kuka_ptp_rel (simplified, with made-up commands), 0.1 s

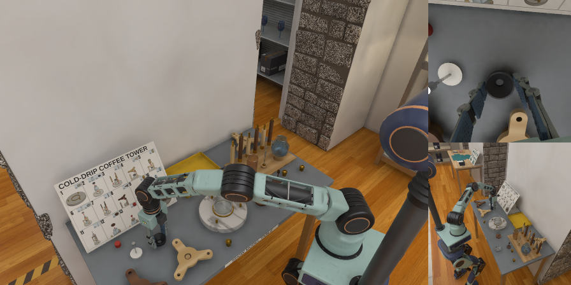R joints -33 67 -26 59 27 60 7, 636 228 790, -1 -1 -100, 0 -100 1, 54. Torso joints 331. Base. Camera 62 721 1846, 42 -66 -62, -85 -53 -1

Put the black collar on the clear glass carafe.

PTP_REL {A1 -0.10, A2 -1.40, A3 -0.12, A4 1.07, A5 -0.30, A6 0.33, A7 -0.22}
GRIP(45.0)
